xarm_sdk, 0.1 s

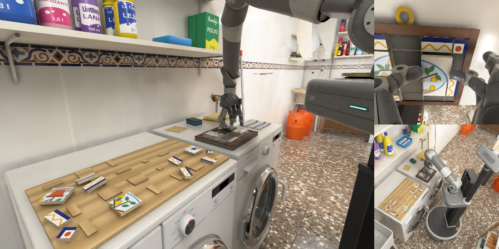R 251 -580 45, -2 -2 -100, -62 -78 2, 46, tips 0 -37 159, 30 95 176, 0 33 160, -30 95 176. Base. Camera 425 402 324, 5 -96 -27, -100 -4 -1
arm.set_servo_cartesian([251.0, -580.1, 45.3, 178.7, 0.1, -38.6])
arm.set_gripper_position(258)
arm.move_thumb(0.0, -36.6, 158.7)
arm.move_index(30.3, 94.9, 176.3)
arm.move_middle(0.0, 33.0, 160.4)
arm.move_ring(-30.3, 95.1, 176.2)
base.move(0.0, 0.0, 0.0)

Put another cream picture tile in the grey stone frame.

arm.set_servo_cartesian([250.8, -579.3, 43.1, 179.2, -0.2, -38.6])
arm.set_gripper_position(174)
arm.move_thumb(0.0, -30.4, 156.5)
arm.move_index(30.3, 94.8, 176.4)
arm.move_middle(0.0, 22.2, 156.4)
arm.move_ring(-30.3, 95.0, 176.2)
base.move(0.1, 0.0, 0.0)
